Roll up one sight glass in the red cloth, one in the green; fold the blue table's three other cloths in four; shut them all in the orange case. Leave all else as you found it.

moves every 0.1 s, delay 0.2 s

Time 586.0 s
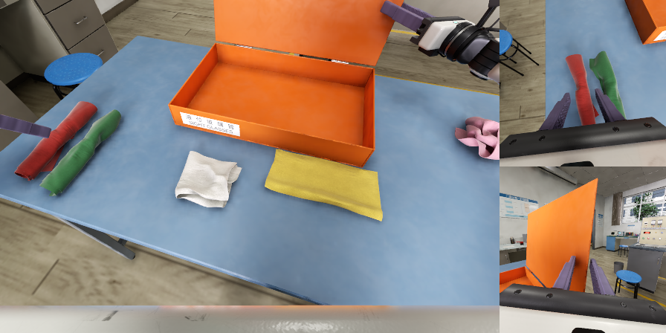C555 R589561418455500589588516544035e611550284 L378596345515587548595500470062e363531238 E500555

R501502503499501502500
R500502502
R500501501
hold
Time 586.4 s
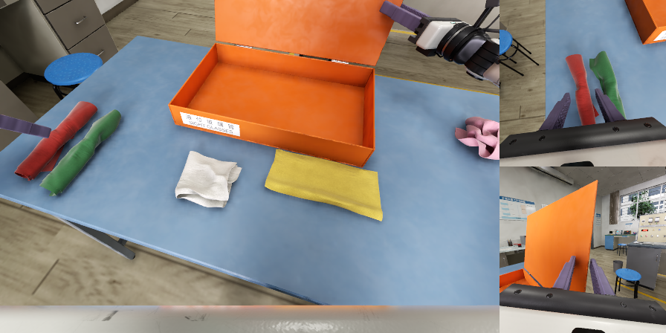C555 R589561420457499590588519542035e609550285 L378596345515587548595500470062e363531238 E500555

hold
R501500500500500500516
hold
hold
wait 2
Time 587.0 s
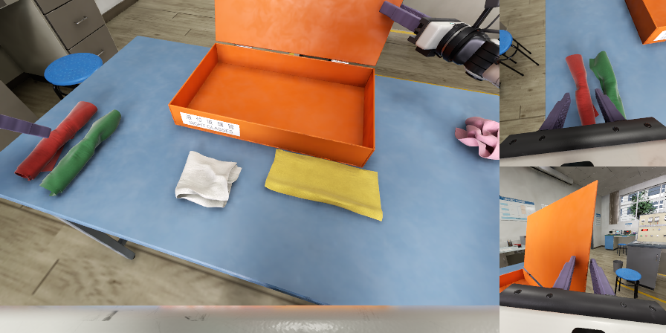C555 R589562420457499590588519542041e609550285 L378596345515587548596500470062e363531238 E500555

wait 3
R501500497 L500501500499499500500
R503500493500500500503 L500503501498499500500
R507500487 L501505502497499501500
R509500481 L501507503497499501500
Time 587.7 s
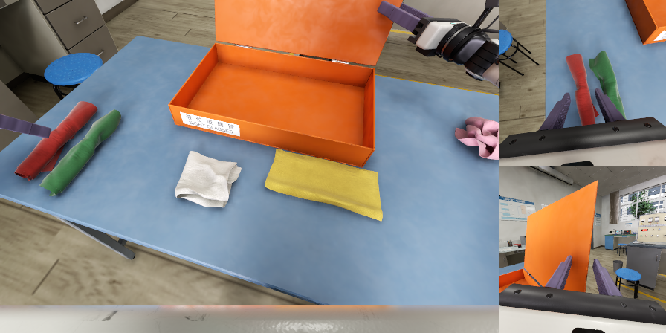C555 R590561419457499590588519542051e611551284 L378596345515587547596500471062e363531239 E500555

R511499475499500499500e525496475 L501508503496499501500
R511500472498500498500e526492471 L501509503495499501500
R509501470497501497500e526488468 L501509504496499501500
R505504469494502496500e524485469 L501508504497499501500e504496511
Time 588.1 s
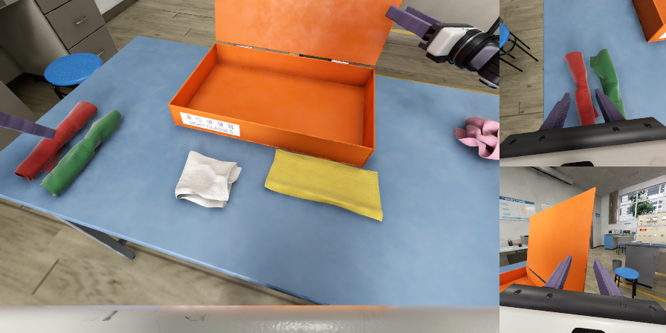C555 R593561412457500590589519542054e618550276 L378599346513589543596499472062e364531243 E500555

R501504468491502493500e522475470 L500507503
R498504469490503491503e519465472 L500505503
R498504474491503493500e513467479 L500506501499500500500
R498504481493502495500 L500504501
